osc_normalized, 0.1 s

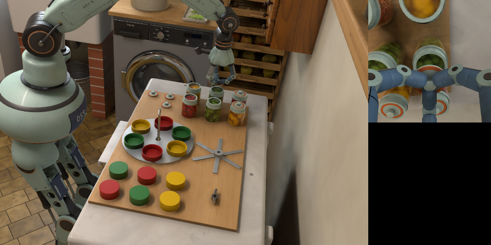R 572 200 124, 0 1 -100, 59 81 1, 10, tips 0 -12 131, 11 6 132, -13 7 132. Base. Camera 632 -1138 885, -11 80 -59, 98 18 8

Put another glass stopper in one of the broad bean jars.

[0.000, 0.002, -0.042, 0.000, 0.000, 0.000, 1.00, 0.000, 0.000, 0.000, 0.000, 0.000, 0.000, 0.000, 0.000, 0.000, 0.000, 0.000, 0.000]
